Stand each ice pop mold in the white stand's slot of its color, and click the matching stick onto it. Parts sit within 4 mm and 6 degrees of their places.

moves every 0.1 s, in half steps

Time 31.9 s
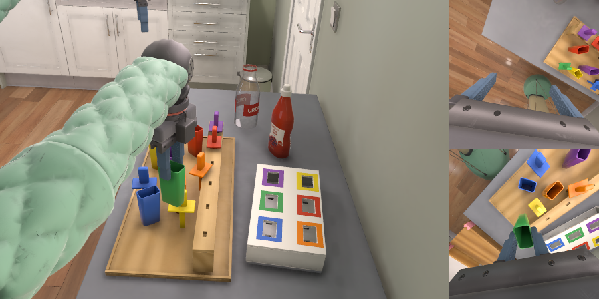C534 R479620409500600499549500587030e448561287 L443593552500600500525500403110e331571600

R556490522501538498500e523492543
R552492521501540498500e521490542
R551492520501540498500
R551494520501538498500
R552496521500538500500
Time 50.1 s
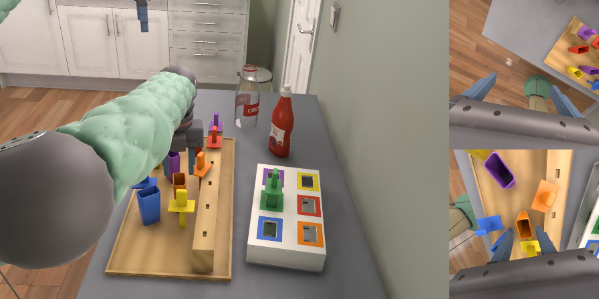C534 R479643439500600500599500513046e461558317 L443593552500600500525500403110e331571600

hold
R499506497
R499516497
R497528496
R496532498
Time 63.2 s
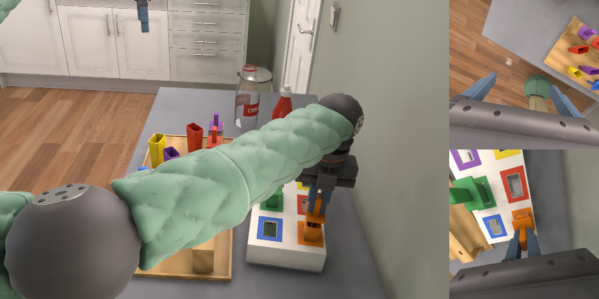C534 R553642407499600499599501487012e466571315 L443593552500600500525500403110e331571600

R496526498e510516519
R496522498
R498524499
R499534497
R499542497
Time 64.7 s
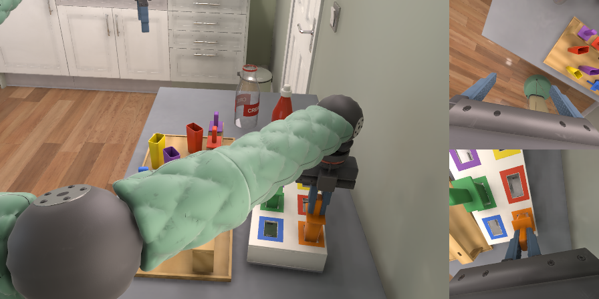C534 R553641407499600499599501487012e465571315 L443593552500600500525500403110e331571600

hold
hold
hold
hold
hold
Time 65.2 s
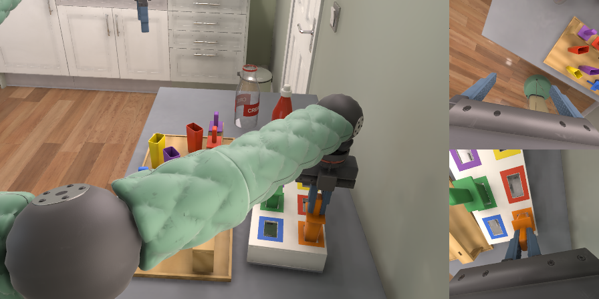C534 R553641407499600499599501487012e465571316 L443593552500600500525500403110e331571600

hold
hold
hold
R499508497
R499518497
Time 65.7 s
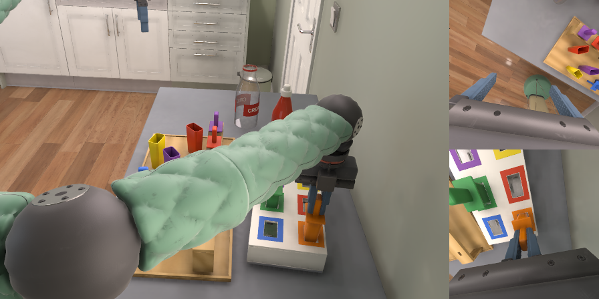C534 R553642407499600499599501487012e466571316 L443593552500600500525500403110e331571600

R499524497
R499518497
R497510496501500498500
hold
hold
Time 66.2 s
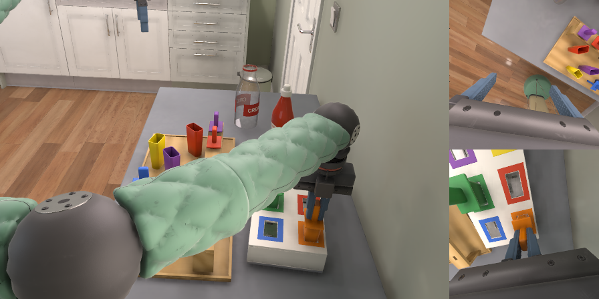C534 R553645407500600500599500487012e466573315 L443593552500600500525500403110e331571600

hold
R499502497500500500513
hold
hold
hold
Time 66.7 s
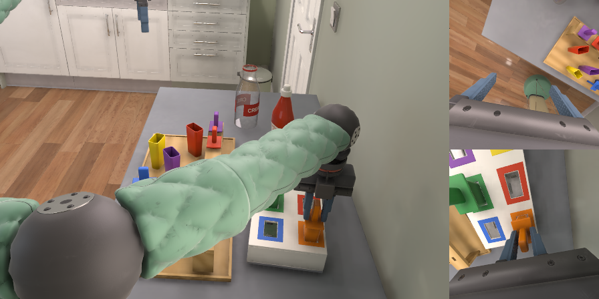C534 R553646407500600499599500487025e466573315 L443593552500600500525500403110e331571600

R496492498
R496482498e507496522
R499468497
R499446497
R496436498
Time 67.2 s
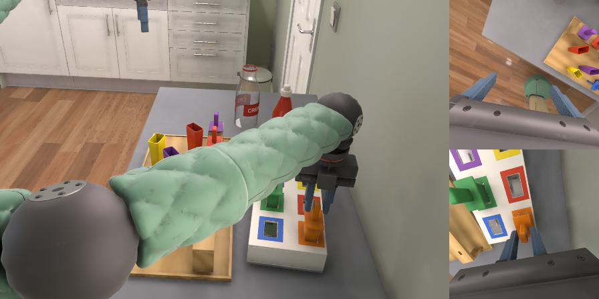C534 R553639407500600500599500487025e465570315 L443593552500600500525500403110e331571600

R483440502
R463458506500502500500
R434472511500510500500
R408480517500516500521e486478484
R394488521500524500500e482474482
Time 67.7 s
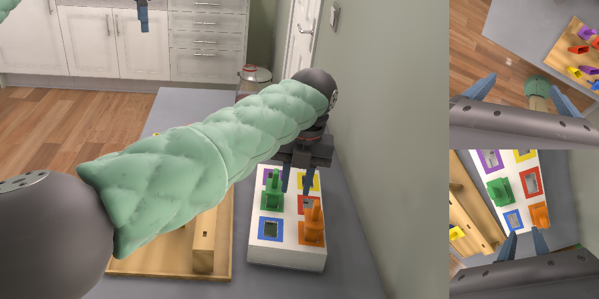C534 R538630410500600499598499479042e461563311 L443593552500600500525500403110e331571600

R390490524500532500500e484476487
R389494523501536503500e484478487
R390498521501536503500
R391498522502536501500
R389498523500536500500
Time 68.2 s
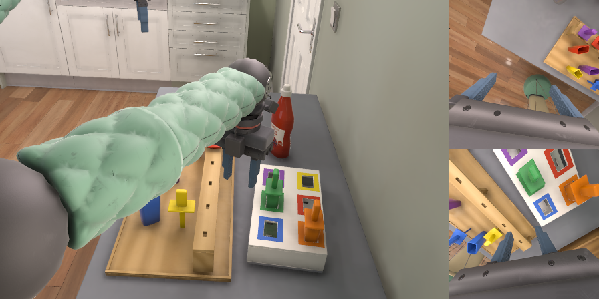C534 R510630416500600500586499450046e455556304 L443593552500600500525500403110e331571600

R389498523500536500500e487474502
R389498523502536501500e487470507
R391500522502536501500e488472510
R390504521501536503500e491474513
R391512522499536502500
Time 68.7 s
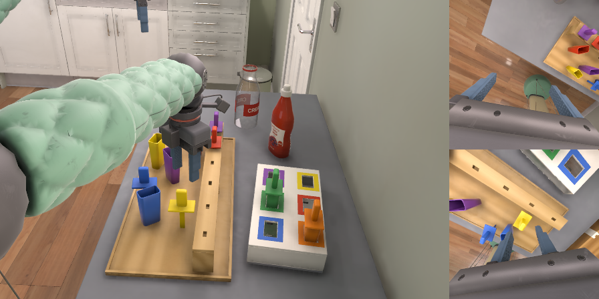C534 R484630422500600500568500427046e449547303 L443593552500600500525500403110e331571600

R396520522500532500500
R408536520502524501500
R423548514502516501500
R451548508e517508527
R476538503e516508522
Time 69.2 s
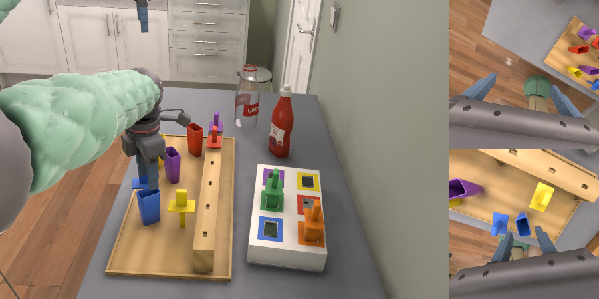C534 R463641426501600500553500415046e449544307 L443593552500600500525500403110e331571600

R492522498
R496510498
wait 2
R499496497
hold
R499498497
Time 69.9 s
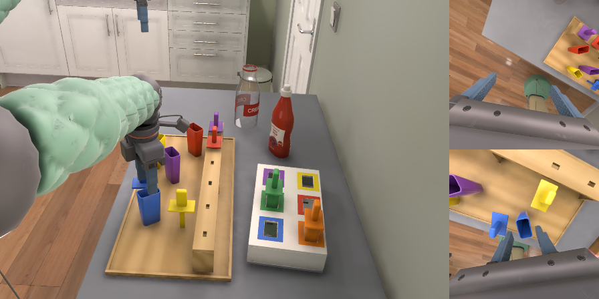C534 R463643427500600500553500415046e450545308 L443593552500600500525500403110e331571600

R499506497
R499516497
R499526497
R498532499
R496530498
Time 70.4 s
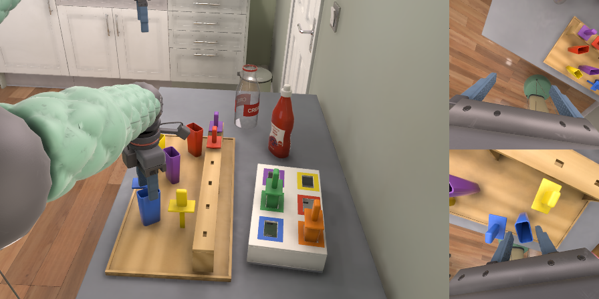C534 R463649427500600500553500415046e452547309 L443593552500600500525500403110e331571600

R497522496500500500482
R497512496
hold
hold
hold
hold
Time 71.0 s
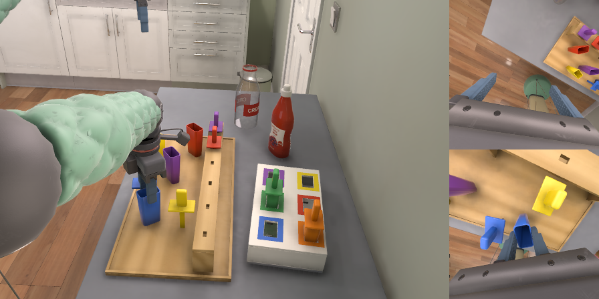C534 R463652427500600500553500415030e453548310 L443593552500600500525500403110e331571600

hold
R499486497
R499468497e496492503
R499434497e486478497
R499406497e478470491
R502388496e475470487
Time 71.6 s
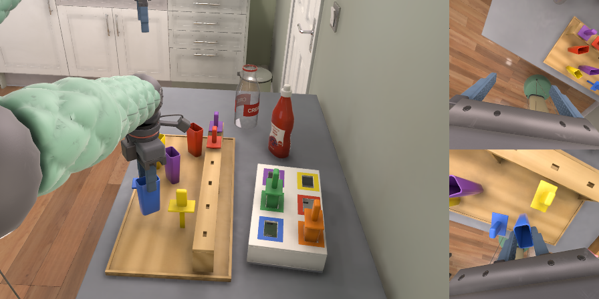C534 R463640426500600500553500415030e449543307 L443593552500600500525500403110e331571600

R510386494500496500500e477474488
R536400487500486500500e488490489
R567418481500476500500e498506490
R587444476499468502500e511522492
R597464474500464500500e521530499
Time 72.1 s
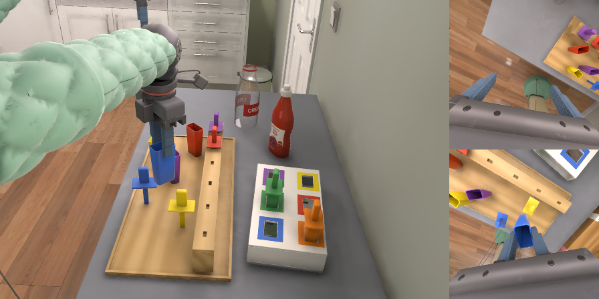C534 R475617424500600500565500424030e445541302 L443593552500600500525500403110e331571600

R602478472500462500500e526536502
R603486470500462500500e527536505 L496496498
R602494469500462500500e528538510
R602498469501462498500e530538516
R604506469501460498500e533540519
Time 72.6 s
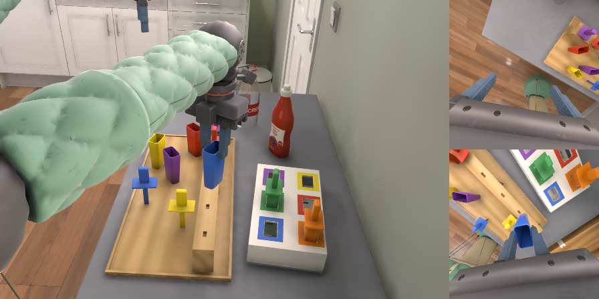C534 R502615417499600500587501450030e450549302 L443593552500600500525500403110e331571600

R603514470501460498500e534540525
R598528472500462500500
R591542473501464498500
R575560478501470498500
R556572484499478497500
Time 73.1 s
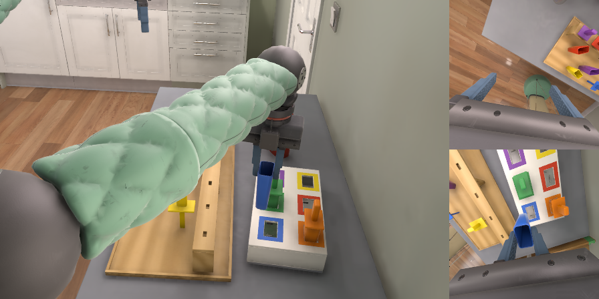C534 R527624411499600500598501481030e457560305 L443593552500600500525500403110e331571600

R530566491e526536523
R512548495e517524515
R501524498e513518514
R497512496e511514513
R497502496
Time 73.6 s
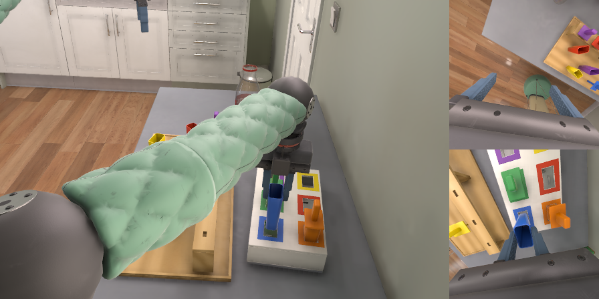C534 R531635410500600500599500486030e460565306 L443593552500600500525500403110e331571600

hold
hold
hold
R499504497502498501500
R499514497
